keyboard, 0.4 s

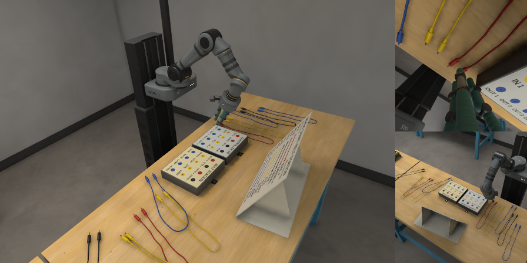R 72 785 1254, -32 89 32, 63 45 -63, 24. Base. Camera 832, -3 56 83, 100 5 0

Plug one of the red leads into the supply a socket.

> a3 f21 w3 j1
